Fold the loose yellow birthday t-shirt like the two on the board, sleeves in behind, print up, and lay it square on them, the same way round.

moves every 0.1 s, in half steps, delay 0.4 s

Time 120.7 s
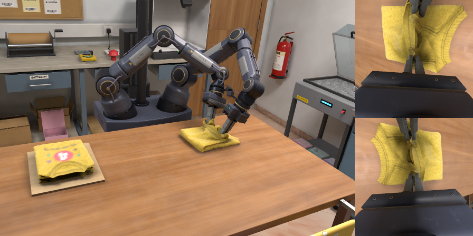C525 R546655580483583448421457457004e488567616 L558655557455589491579544544006e577569632

hold
R496498500 L497498499
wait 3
R499500503499500503500 L499500503498500501500
R502502504498500505500 L502500504497500503500
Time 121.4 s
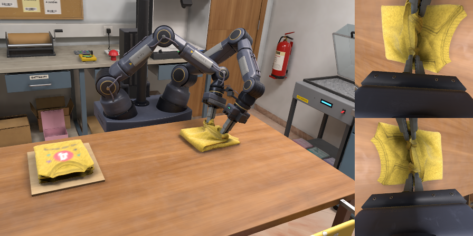C525 R546655579483583448421456457004e488567616 L559656557455589491579544544006e578569632

R504504505496500506500 L503502503496500506500e517516510
R506502504 L505502502496500506500e523524514
R506504504498500505500 L506504504496500506500e524526516
R504504505496500506500 L507504506496500506500e524526516
R504504505496500506500 L507502506496500506500e524526516
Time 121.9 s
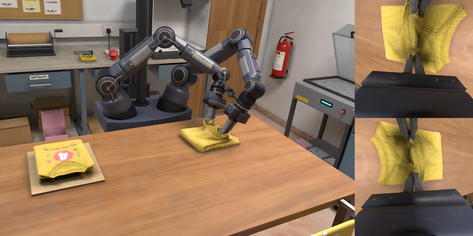C525 R546655580480582447422454457004e489568616 L559656557454588490578546543006e578569633

R505502507496500506500 L506502504496500506500e523526514
R507504506496500506500 L506504504498500505500e521526513
R504504505496500506500 L506502504498500505500e521528513
R503502503498500505500 L503502503496500506500e516524513
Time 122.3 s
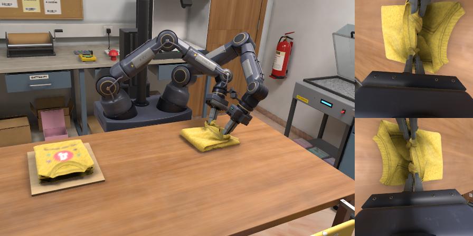C525 R548656581477580445424450459004e492572618 L561657558450586487576550542006e583574636

R503502503497500503500 L502500504e513520512
L499500503499500503500
hold
R496498502 L498498501
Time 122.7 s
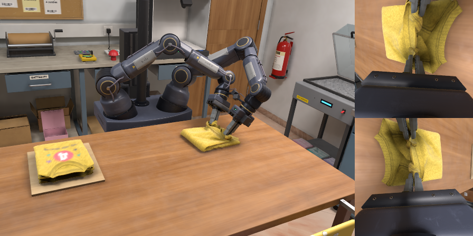C525 R550657581473577443426445460004e495576619 L563658558446583486573554541006e587579639

hold
hold
hold
R498498501502500499512 L498498501501500497510
R498496501503500497522 L498498501502500495520e502502499
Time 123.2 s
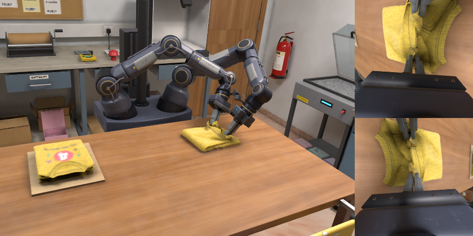C525 R550658582473577442427444461004e496578619 L563658559445582485572556540006e589582641

R496496502504500494500 L498496501504500494500e504506500
R497496503504500494530 L498496501504500494523e502504499
R499496503502500495500 L498496501502500495500e502504499
R498496501502500495500 L496496502502500495500e503504501
hold
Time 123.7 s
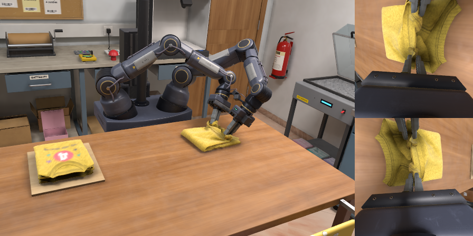C525 R550658582474578443426446460004e496577619 L563658559447583486574554541018e589582640

hold
R496498502 L497498499
hold
hold
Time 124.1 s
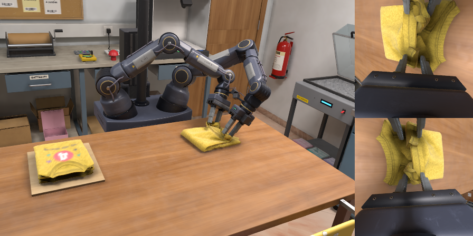C525 R551657582477580445424449459034e494575618 L563658559450586488575550542034e589583640

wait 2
R496494500502500495508 L496494502502500495508
R493490499504500490515 L494490500504500490515
R492488497506500489500 L491488499506500489500
R493490499506500489515 L493490499506500489523
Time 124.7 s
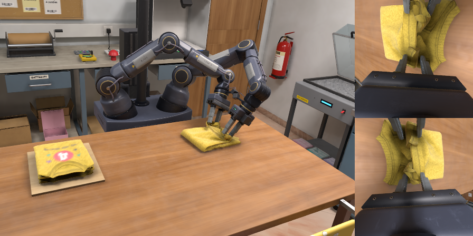C525 R550657582477580445424450459034e494574618 L563658559450586488575550542034e589583640

R495492498506500489500 L495492498506500489500
R495492498506500489507 L495492498506500489507
R493494499506500489500 L495494498506500489500
R493496499506500489508 L496496500506500489508
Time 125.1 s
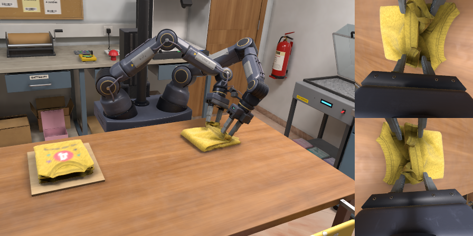C525 R550656582482583447422455457049e491570617 L562656559455589490578545543048e588580639

R493496499506500489500 L494496500505500487500
R493498499506500489500 L494496500505500487503
R496498500505500487500 L493498499506500489500
R496500500506500489500 L496498500506500489500
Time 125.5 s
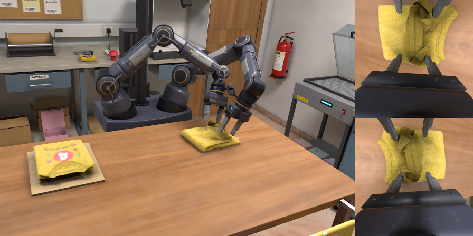C525 R549654581488586451418464455064e487566615 L562655558462592494581537546064e585577636

R495502498506500489500 L496500500506500489500
R493504499506500489503 L496504500506500489500
R494506500506500489500 L493508499506500489500
R496510500506500489500 L494510500506500489500
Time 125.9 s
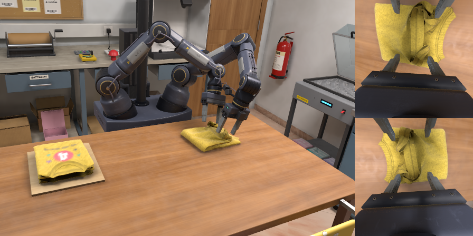C525 R548654581496589455415473454072e483561613 L561655558470595499584527547075e582574633

R496512500506500489500 L494512500506500489500
R496512500506500489500 L496512500505500487500
R496510500506500489500 L496510500506500489500
R496508500506500489500 L498508501506500489500
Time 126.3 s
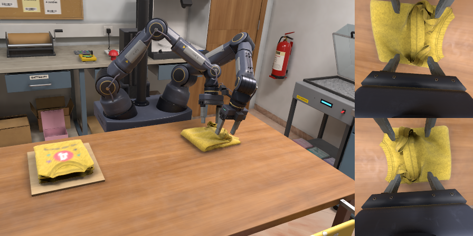C525 R547655580503591459414482453075e480559612 L561656557478597503586518548075e580573629

R498504501505500491500 L501506502505500491500
R502502504502500495500
R507500506 L504500505
R509500507 L510498509
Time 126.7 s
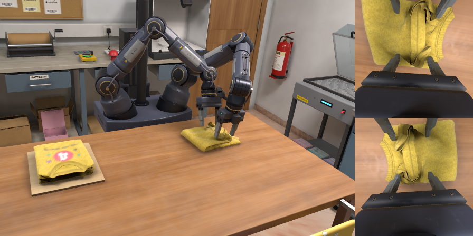C525 R547658580511592463413491452075e478557610 L560659557486599508587508549075e578573625

R513500510 L513498510
R515498511 L515498509
R518498512 L515500511
R518500512 L519500514
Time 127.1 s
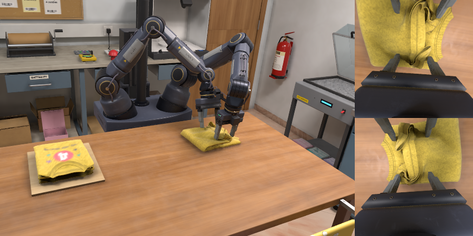C525 R548659580515593465412496452075e478556609 L561660557490599510587504549075e578573624

R519500514 L519498514
R518498512 L518498512
R515500511 L517500510
R515500511 L517500510
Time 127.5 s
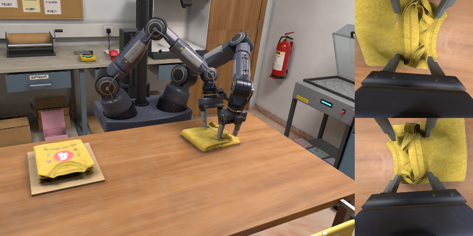C525 R552659582515593465412496452075e480558610 L564660559490599510587504549075e578572626

R513500512 L515500509
R513500510 L513500510
R515502509 L513500510
R514502507 L513502510
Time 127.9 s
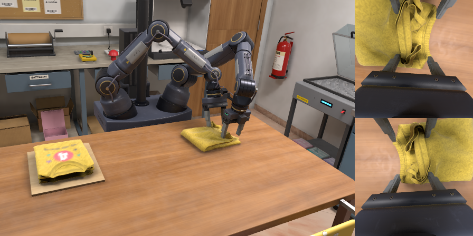C525 R556659585515593465412496452075e483561611 L569660562490599510587504549075e579572629

R512502508 L513502510
R513500510 L513502510
R513500510 L513500510
R513500510 L513500510
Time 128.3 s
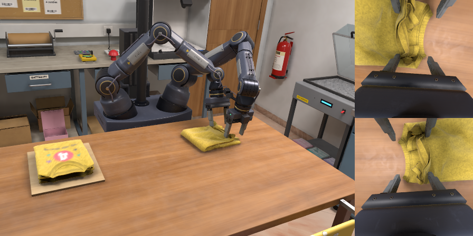C525 R560660587515593465412496452075e485563612 L572660564490599510587504549075e580572630

R513500510 L512500508
R513500510 L515500509
R513500510 L515500509
R513500510 L515500509
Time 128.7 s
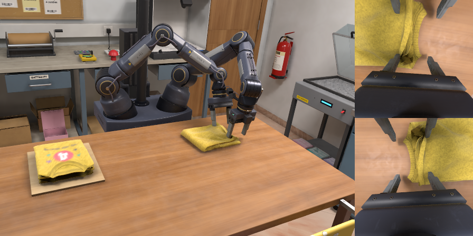C525 R563660589515593465412496452075e487565613 L576661566490599510587504549075e581572632

R513500510 L512500508
R512500508 L510498509
R509498507 L509498507
R504498505 L507496506
